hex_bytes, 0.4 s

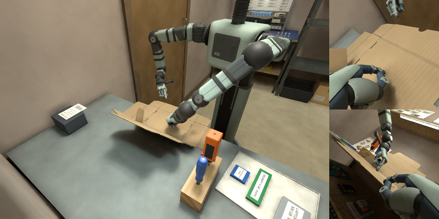R -5 609 908, 20 78 -59, -10 -59 -80, 0, tips 28 66 80, 24 92 102, 5 34 54, -8 31 50. L 52 578 608, 20 97 10, 77 -10 -63, 0, tips 28 -66 80, 24 -92 102, 5 -33 54, -9 -32 50. Base. Camera 1391, -1 61 79, 100 2 0

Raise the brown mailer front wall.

95790BAB97F47EA7CDFFF8008008008008008008008008008008008007FD805801800800800FFF800800800800800800800800800800800800800800800
